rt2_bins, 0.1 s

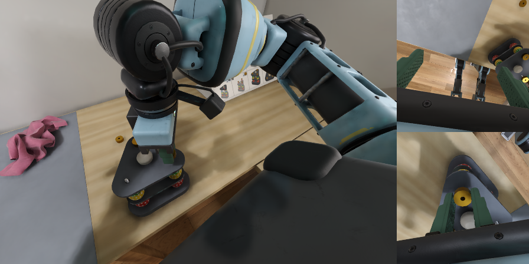R 386 -111 165, 0 0 -100, -80 59 0, 24. L 515 185 388, 0 0 -100, 0 -100 0, 110. Base. Head -38 48. Camera 206 -49 427, 53 -41 -75, -61 -79 0

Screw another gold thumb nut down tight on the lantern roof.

0 128 128 127 128 128 128 254 128 128 128 128 128 128 0 128 128 128 128 128
